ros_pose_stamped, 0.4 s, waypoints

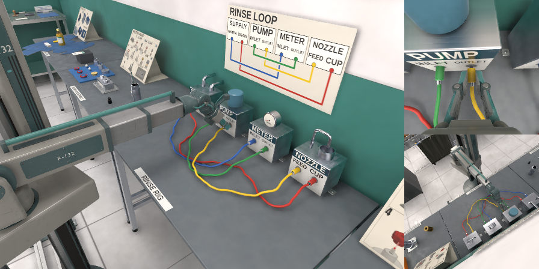R 252 832 66, 18 62 -77, 96 -28 0, 16. Base. Camera 800 -63 726, -50 66 -56, 79 61 0
pose: {position: {x: 0.2516, y: 0.8325, z: 0.0657}, orientation: {x: -0.752, y: -0.563, z: -0.274, w: 0.204}}
gripper: {position: 0.0162}
base: {forward: 0.0000, left: 0.0000, turn_left: 0.000}

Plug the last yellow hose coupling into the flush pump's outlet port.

pose: {position: {x: 0.2559, y: 0.8481, z: 0.0651}, orientation: {x: -0.751, y: -0.564, z: -0.275, w: 0.205}}
gripper: {position: 0.0000}
base: {forward: -0.0002, left: 0.0001, turn_left: 0.000}
